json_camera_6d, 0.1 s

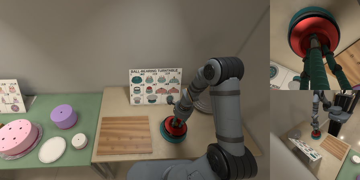R 277 226 850, 0 68 73, -1 73 -68, 40. Base. Camera 879, 0 -68 -73
{"arm": {"position": [0.277, 0.226, 0.850], "rotation": [1.000, 0.009, -0.011, -0.014, 0.732, -0.681], "gripper": 0.040}, "base": [0.000, 0.000, 0.000]}

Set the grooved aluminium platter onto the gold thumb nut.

{"arm": {"position": [0.279, 0.217, 0.840], "rotation": [1.000, 0.009, -0.011, -0.014, 0.732, -0.681], "gripper": 0.040}, "base": [0.000, 0.000, 0.000]}
